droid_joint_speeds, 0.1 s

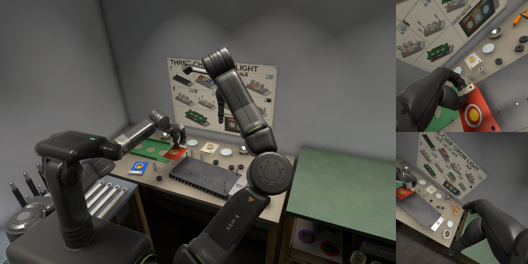R joints 133 29 -74 70 -98 102 -141, 562 -182 466, 0 0 -100, 100 0 0, 96, tips 15 -12 123, 21 106 124, 4 106 125, -13 107 122, -28 104 102. L joints 92 11 -61 41 53 -69 20, 753 129 129, -3 0 -100, -99 12 3, 11, tips 15 -34 123, 24 -61 125, 6 -61 125, -10 -43 56, -22 -41 51. Torso joints 188. Base. Camera -181 -434 896, 76 37 -54, 40 -92 -7

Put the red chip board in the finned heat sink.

[0.00, 0.00, 0.00, 0.00, 0.00, 0.00, 0.00, 0.00, 0.000, 0.000, 0.000, 0.000, 0.000, 0.000, 0.000, 0.000, 0.000, 0.000, 0.000, 0.000, 0.000, 0.000, 0.000, 0.02, -0.58, -0.05, -0.66, -0.18, 0.38, -0.03, 1.00, 0.000, 0.000, 0.000, 0.000, 0.000, 0.000, 0.000, 0.000, 0.000, 0.000, 0.000, 0.000, 0.000, 0.000, 0.000, 0.000, 0.000, 0.000, 0.00]
